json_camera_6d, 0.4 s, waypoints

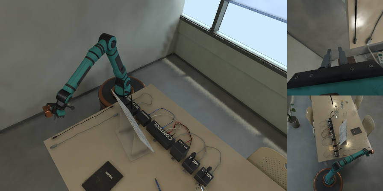R -652 185 1319, -46 80 38, 59 60 -54, 22. Base. Camera 1929, 7 -70 -71
{"arm": {"position": [-0.652, 0.185, 1.319], "rotation": [0.663, 0.022, 0.748, 0.590, 0.600, -0.541], "gripper": 0.022}, "base": [0.000, 0.000, 0.000]}

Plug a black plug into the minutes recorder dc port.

{"arm": {"position": [-0.652, 0.184, 1.318], "rotation": [0.663, 0.023, 0.748, 0.591, 0.598, -0.541], "gripper": 0.022}, "base": [0.034, -0.021, 0.076]}
